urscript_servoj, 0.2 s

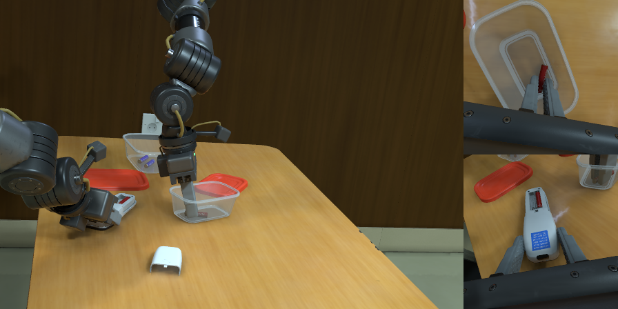R joints 27 34 -76 82 -29 10 -161, 361 -64 18, 0 84 -54, 100 0 0, 53. L joints 57 2 -102 67 -61 -41 -12, 496 53 18, 26 9 -96, 30 -95 0, 10. Torso joints 839. Camera 825 -1073 474, -22 94 -28, 96 26 11
servoj([0.4757, 0.5855, -1.3244, 1.4376, -0.5070, 0.1770, -2.8151]) # right
rq_move(132) # right
servoj([0.9955, 0.0431, -1.7764, 1.1713, -1.0676, -0.7109, -0.2053]) # left
rq_move(232) # left
set_torso([0.839])

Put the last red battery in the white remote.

rq_move(155) # right
servoj([1.0161, 0.0561, -1.7487, 1.2313, -1.1371, -0.7249, -0.1503]) # left
rq_move(239) # left
